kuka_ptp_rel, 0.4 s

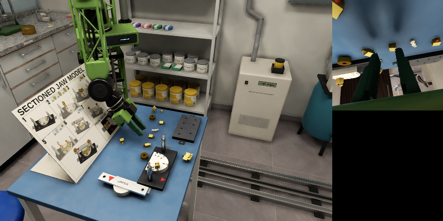R joints 5 57 110 97 33 21, 876 54 894, 30 52 -80, -86 51 1, 28. Torso joints 816. Base. Camera 1601 -105 1513, -77 28 -57, 34 94 -1

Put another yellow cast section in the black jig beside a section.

PTP_REL {A1 -0.33, A2 -0.48, A3 1.90, A4 3.80, A5 -1.37, A6 -2.82}
